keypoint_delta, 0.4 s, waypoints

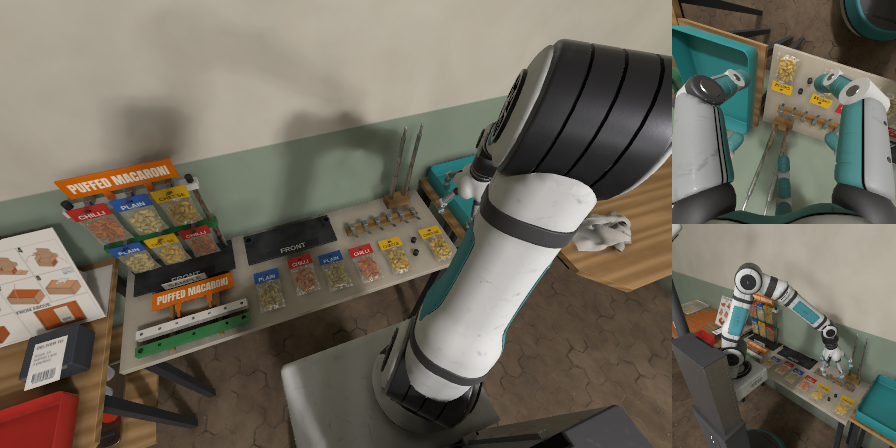R 356 622 553, 11 97 23, -94 2 35, 119, tips 0 -71 147, 62 -20 147, 39 53 147, -39 53 147, -62 -20 147. Base. Camera 957, 0 79 61, 100 0 0

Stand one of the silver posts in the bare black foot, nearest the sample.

R478502509457509508568465564t500513500i483505500m489486500r511486500l517505500 B500500500
